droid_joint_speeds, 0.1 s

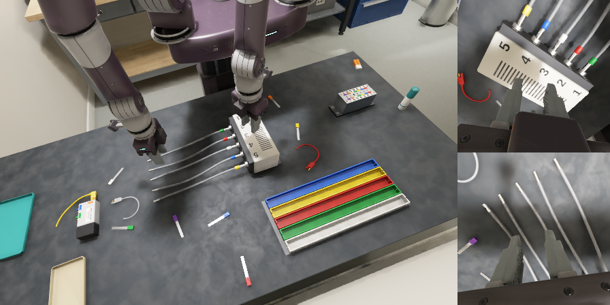R joints 36 31 42 107 -29 -1 -76, 288 -353 129, 1 0 -100, -94 34 -1, 32. L joints -45 38 26 103 -1 14 -20, 307 -59 158, -1 1 -100, -92 -39 0, 32. Torso joints 902. Base. Camera 737 -226 715, -54 11 -84, 33 94 -9

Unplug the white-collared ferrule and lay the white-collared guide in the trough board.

[0.31, 0.38, -0.20, -0.23, -0.62, 0.05, -0.40, 0.66, -0.31, 0.30, -0.07, -0.32, 0.06, 0.11, -0.42, 0.66, 0.024, 0.000, 0.000, 0.00]
